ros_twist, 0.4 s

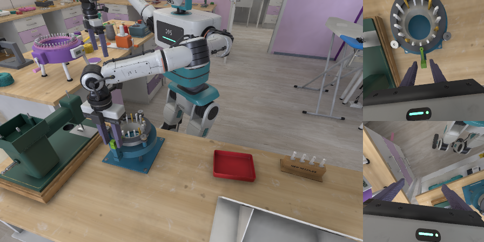R 375 -333 303, 0 0 -100, 0 100 0, 128. L 605 234 177, 0 0 -100, -53 85 0, 42. Base. Camera 744 759 685, -52 -57 -64, -75 66 2

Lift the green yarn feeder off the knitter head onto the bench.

right_twist: {linear: {x: 0.000, y: 0.000, z: 0.000}, angular: {x: 0.00, y: 0.00, z: 0.00}}
right_gripper: {position: 0.128}
left_twist: {linear: {x: 0.002, y: 0.001, z: -0.001}, angular: {x: 0.01, y: 0.01, z: 0.00}}
left_gripper: {position: 0.007}
cmd_vel: {linear: {x: 0.000, y: 0.000}, angular: {z: 0.000}}
